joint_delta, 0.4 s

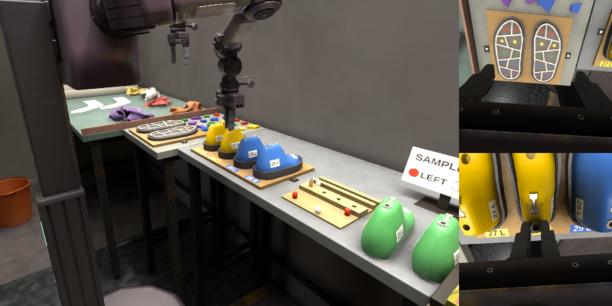R joints 98 18 -115 97 -66 5 -13, 458 -47 129, 0 2 -100, 1 -100 -2, 13. L joints 144 51 -143 98 -80 29 125, 482 359 328, 0 0 -100, 0 -100 0, 110. Torso joints 869. Base. Camera -178 -926 430, 55 76 -35, 81 -59 0

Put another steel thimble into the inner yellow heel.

R494498497496504495498487 B500500500
